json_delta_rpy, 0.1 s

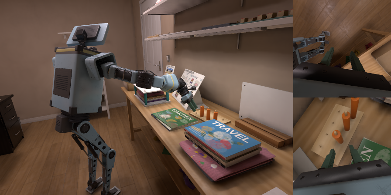R 390 -763 68, 11 -55 -83, -98 -19 -1, 46. L 361 299 292, 0 -2 -100, 100 -2 0, 50. Base. Camera -669 -1200 535, 73 61 -31, 62 -78 -7

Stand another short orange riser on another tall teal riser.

{"right": {"position": {"x": 3.7, "y": -6.8, "z": 1.1}}}
